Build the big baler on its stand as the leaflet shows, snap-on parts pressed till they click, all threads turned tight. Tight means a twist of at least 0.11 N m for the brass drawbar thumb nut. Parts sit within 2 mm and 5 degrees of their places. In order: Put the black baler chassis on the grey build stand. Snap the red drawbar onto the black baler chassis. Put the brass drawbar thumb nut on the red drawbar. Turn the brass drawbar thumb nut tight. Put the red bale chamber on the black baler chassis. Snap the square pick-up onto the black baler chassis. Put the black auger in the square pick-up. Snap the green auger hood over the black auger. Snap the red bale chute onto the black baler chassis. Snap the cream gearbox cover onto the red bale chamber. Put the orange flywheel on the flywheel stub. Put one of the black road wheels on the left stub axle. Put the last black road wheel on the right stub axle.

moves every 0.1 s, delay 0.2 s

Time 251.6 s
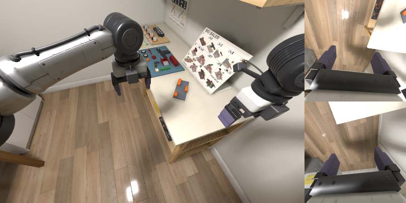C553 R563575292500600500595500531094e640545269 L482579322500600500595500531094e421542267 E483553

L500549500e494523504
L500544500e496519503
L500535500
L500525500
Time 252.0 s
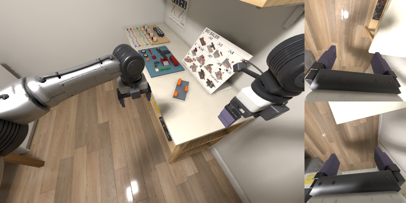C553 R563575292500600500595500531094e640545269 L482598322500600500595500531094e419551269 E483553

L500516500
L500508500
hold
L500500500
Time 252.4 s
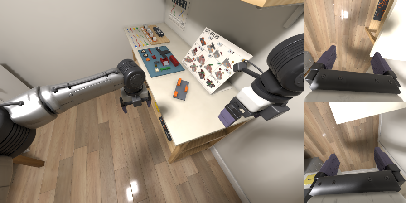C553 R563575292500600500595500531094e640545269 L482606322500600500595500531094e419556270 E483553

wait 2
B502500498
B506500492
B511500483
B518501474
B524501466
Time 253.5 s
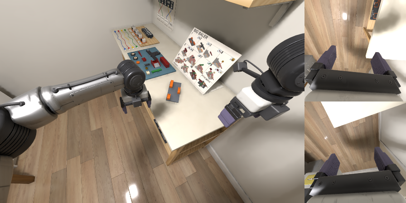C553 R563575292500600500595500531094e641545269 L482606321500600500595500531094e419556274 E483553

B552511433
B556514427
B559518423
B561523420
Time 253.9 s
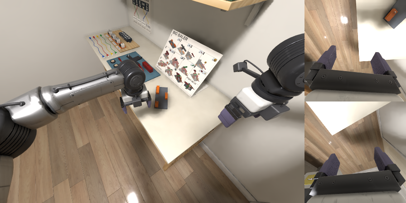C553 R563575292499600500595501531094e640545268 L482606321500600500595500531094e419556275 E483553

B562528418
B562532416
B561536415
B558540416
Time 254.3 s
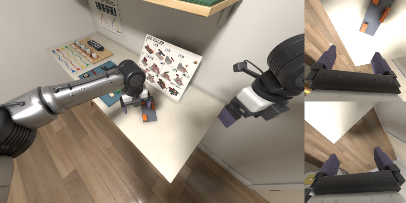C553 R563575292499600500595501531094e640545269 L482606322500600500595500531094e419556270 E483553

B554543417
B550544418
B545545421
B539545425
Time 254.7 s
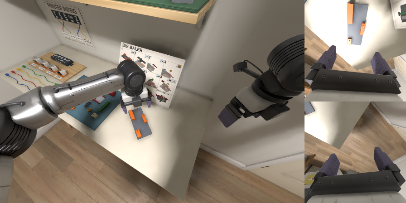C553 R563575292499600500595501531094e639545267 L482606322500600500595500531094e418556274 E483553

B534543430
B529541435
B523538441
B519534447
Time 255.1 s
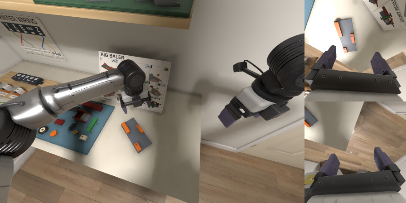C553 R563575292499600500595501531094e640545267 L482606322500600500595500531094e418556273 E483553

B515529454
B511524462
B508519470
B506514478
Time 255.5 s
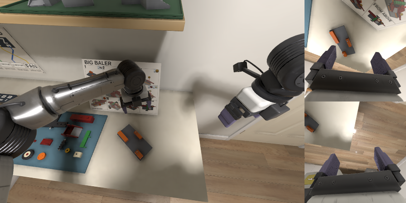C553 R563575292499600500595501531094e640545268 L482606322500600500595500531094e419556271 E483553

B503509487
hold
hold
hold
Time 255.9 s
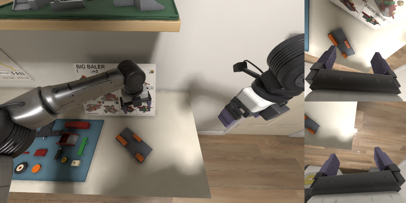C553 R563575292499600500595500531094e640545269 L482606322500600500595500531094e419556270 E483553

hold
hold
hold
hold
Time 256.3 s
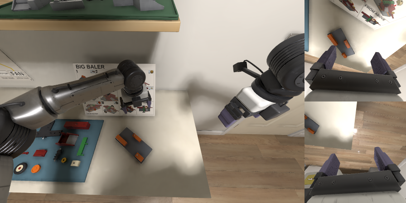C553 R563575292500600500595500531094e640545269 L482606322500600500595500531094e419556270 E483553

E503500
E520501
E549501
E584502
E614503
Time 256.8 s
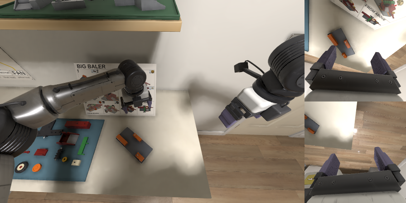C553 R566575290500600500596500527094e642545264 L486606322500600500596500527094e420556273 E485553

E631504
E633504
E618503
E588502
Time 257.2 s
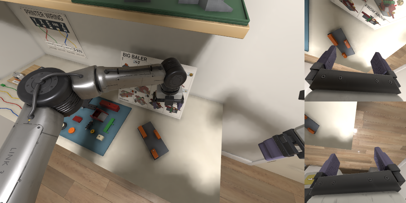C553 R585575254500600500598500481094e641545197 L529606319500600500598500481094e448555305 E512553

E552501
hold
hold
hold
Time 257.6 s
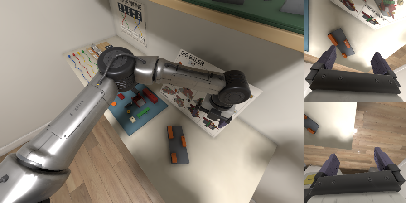C554 R588574222500600500585500447094e620544148 L558606303500600500585500447094e478555318 E533554

hold
hold
hold
L495501506500500500486
L489501513
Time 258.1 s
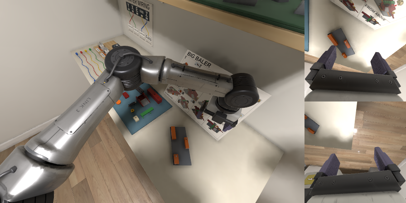C554 R588574220500600500584500445094e618544146 L559606302500600500584500445094e480555319 E534554

L478502525
L469504536500501500500
L462505545500503500500e457504518
L458505549500503500500e455501516
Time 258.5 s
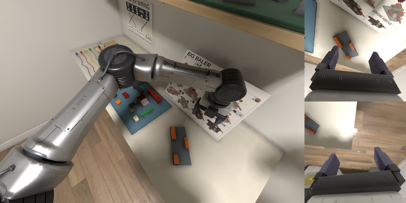C554 R588574220500600500584500445094e618544146 L553606309500600500584500445080e474556322 E534554

L456505550500503500500
L456505550500503501500
L457505550500504501500
L458505550500504500500e463506506
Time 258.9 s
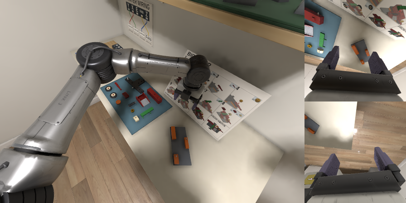C554 R588574220500600501584501445094e618545146 L535608330500600500581500441080e455557328 E534554

L457505551500503500500e465505504
L456505551500503500500e467503502
L456505551500503500500
L457505550501504500500
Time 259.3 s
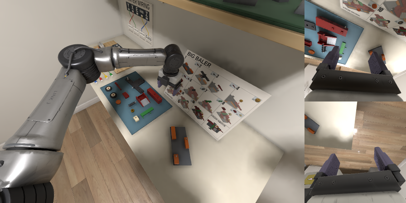C554 R588574220500600501584500445094e618544146 L514611354500600499577499437080e436561331 E534554

L457506550501504500500
L457507550500503500500e486504500
L457508550500503501500
L458510550501503501500
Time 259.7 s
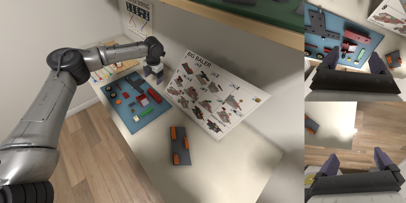C554 R588574220500600501584500445094e618544146 L495613375501600499574499433080e427563331 E534554

L459515549501504500500
L461522545501504500500
L472533533
L484541520501501500500
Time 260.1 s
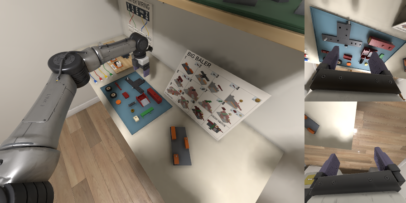C554 R588574220500600500584500445094e618544146 L479618393500600499570499429080e426567331 E534554

L495542508e512518501
L499535502500501500500e509515500
L502524500
L501515500
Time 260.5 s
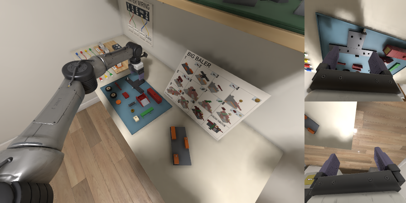C554 R588575220500600500584500445094e618545146 L473636401500600500569500427080e432577332 E534554

L501506500
hold
hold
hold
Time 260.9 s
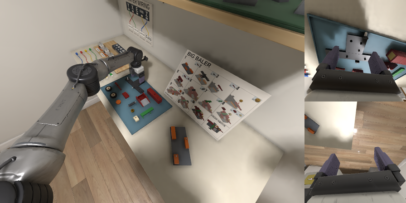C554 R588574220500600500584500445094e618544146 L473640401500600500569500427080e433579331 E534554

L500507500501500500490
L500514500
L500520499
L501520500
L500516500
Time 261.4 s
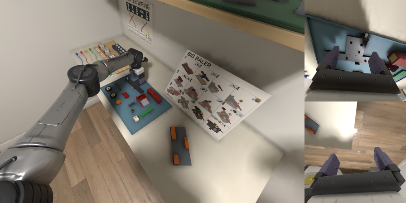C554 R588574220500600500584500445094e618544146 L473643401500600500569500427080e433580331 E534554

L500509500
hold
hold
L501500500500500500460
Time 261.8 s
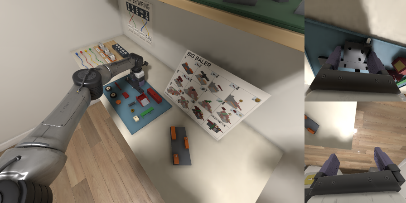C554 R588574220500600500584500445094e618544146 L473649401500600500569500427070e435584331 E534554

L500500500500500500460
L500500500500500500460
hold
hold
L500500500500500500460
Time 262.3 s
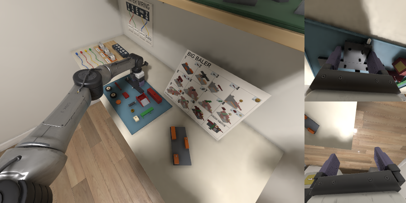C554 R588574220500600500584500445094e618544146 L473650401500600500569500427060e435584331 E534554

L500500500500500500490
L500500500500500500490
L500500500500500500490
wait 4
L500490500
L501479498
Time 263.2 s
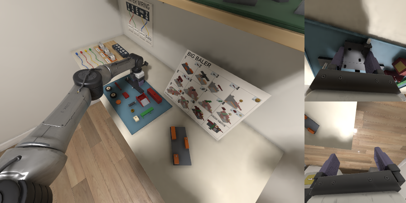C554 R588574220500600500584500445094e618544146 L473650401500600500569500427055e435584331 E534554

L507469488500501500500
L515465474499502500500e474476501
L523471459499506500500e474475500
L529481449499509500500
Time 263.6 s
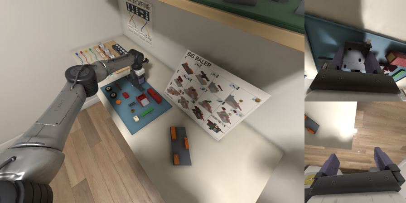C554 R588574220500600500584500445094e618544146 L476638395500600501568500426055e427577331 E534554

L533490444499511500500
L533495443499512500500
L533497443500512500500
L533499443499512500500e506495501
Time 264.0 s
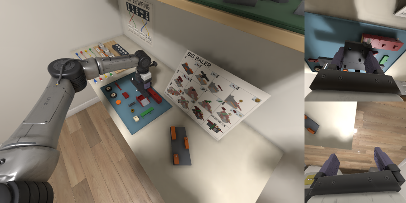C554 R588575220500600500584500445094e618545146 L489633373500600501556500417055e421572331 E534554

L534500442499512500500e513495502
L534500442499512500500e517498502
L534500442500512500500e522500502
L533500443500512500500e527500502
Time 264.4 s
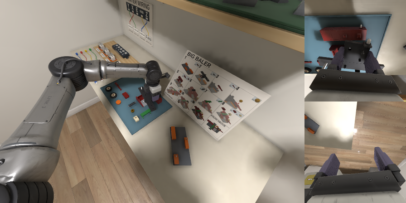C554 R588575220500600500584500445094e618545146 L503632349500600501541500409055e425571331 E534554

L534500443499512500500e531500501
L534501443499512500500e535501500
L533500443499512500500e539501498
L532501443500512500500e542500496
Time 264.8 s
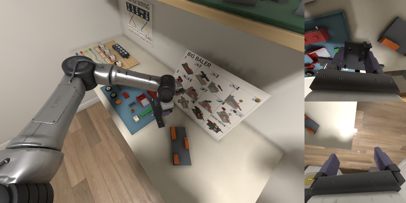C554 R588575220500600500584500445094e618544146 L518632325500600501524500403055e438571332 E534554

L533501443500512500500e546501493
L532502445500512500500e547501491
L530504449499509500500
L526506455499506500500
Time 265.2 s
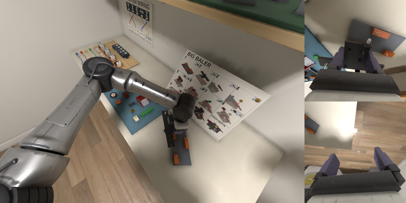C554 R588574220500600500584500445094e618544146 L530633304500600501509501400055e452571330 E534554

L517513469
L509519484500502499500
L503518495
L500513499500500500500
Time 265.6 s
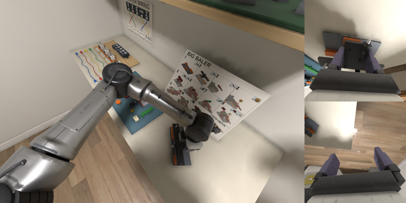C554 R588574220500600500584500445094e618544146 L540638287500600500501500400055e469575325 E534554

L500506501
hold
hold
hold
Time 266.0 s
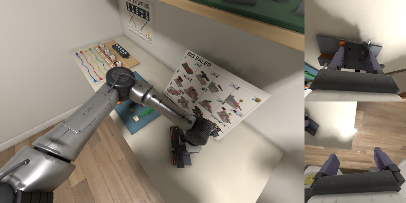C554 R588574220500600500584500445094e618544146 L540641287500600500501500400055e469577325 E534554

L499493500
L499487502
L495492509
L492501515500501501500
L493508512
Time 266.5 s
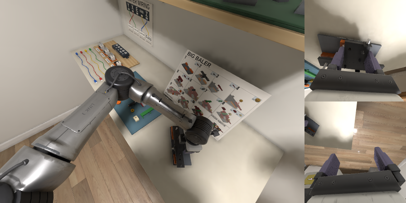C554 R588574220500600500584500445094e618544146 L540638288500600500501500400055e468575325 E534554

L498509505
L501506500
hold
hold
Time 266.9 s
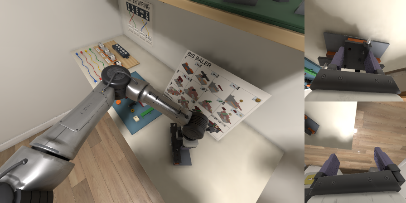C554 R588574220500600500584500445094e618544146 L537641292499600500500500400055e466577326 E534554

hold
L500501500
L500502500
L499504500501499500500e500500500
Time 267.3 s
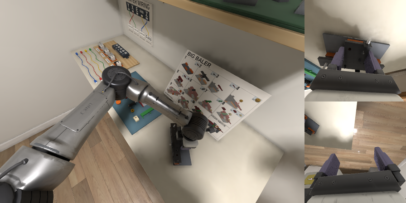C554 R588574220500600500584500445094e618544146 L538641292499600500500500400055e466577326 E534554

L499506499e502501499
L500508499500500500500e502502499
L500508500
hold
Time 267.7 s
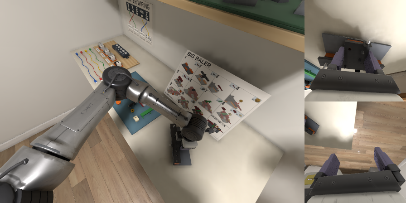C554 R588575220500600500584500445094e618545146 L537644291499600501500501400055e466578326 E534554

hold
L500504500500500501510
hold
hold
